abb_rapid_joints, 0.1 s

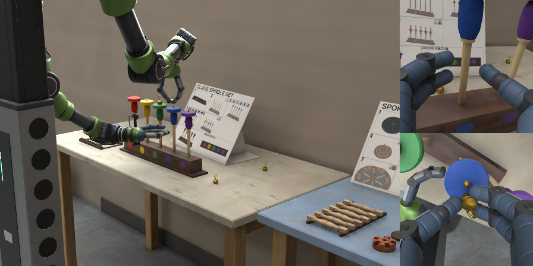R joints -24 31 75 37 -107 94, 575 50 280, 4 -7 -100, 50 -86 8, 7, tips 0 -12 145, 12 12 146, -12 12 146. L joints 0 -2 57 106 -68 -38, 544 69 152, 92 -39 0, -39 -92 0, 27, tips 0 23 145, 12 -22 146, -12 -22 147. Torso joints 773. Base. Camera -946 -1530 740, 70 66 -26, 68 -73 0
T_ROB_R: MoveAbsJ [-23.5,31.1,74.6,36.7,-106.6,93.8], vmax, fine, tool0;
T_ROB_R: g_MoveTo 7.5;
T_ROB_R: Set_thumb [0.0,-12.2,144.7];
T_ROB_R: Set_index [11.5,12.2,145.9];
T_ROB_R: Set_middle [-11.5,12.5,146.0];
T_ROB_L: MoveAbsJ [0.0,-2.0,57.2,106.1,-68.2,-38.0], vmax, fine, tool0;
T_ROB_L: g_MoveTo 27.3;
T_ROB_L: Set_thumb [0.0,22.7,145.1];
T_ROB_L: Set_index [11.5,-21.7,146.5];
T_ROB_L: Set_middle [-11.5,-21.6,146.7];
Set_torso [772.7];
Set_base [0.0,0.0,0.0];

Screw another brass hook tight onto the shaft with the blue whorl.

T_ROB_R: MoveAbsJ [-23.5,31.2,74.3,36.6,-106.4,93.6], vmax, fine, tool0;
T_ROB_R: g_MoveTo 0.0;
T_ROB_R: Set_thumb [0.0,-6.2,142.7];
T_ROB_R: Set_index [11.5,6.7,143.8];
T_ROB_R: Set_middle [-11.5,7.4,144.0];
T_ROB_L: MoveAbsJ [0.0,-1.9,57.1,106.1,-68.2,-38.0], vmax, fine, tool0;
T_ROB_L: Set_thumb [0.0,22.1,145.1];
T_ROB_L: Set_index [11.5,-21.8,146.4];
T_ROB_L: Set_middle [-11.5,-21.7,146.7];
Set_base [-0.1,0.0,0.0];
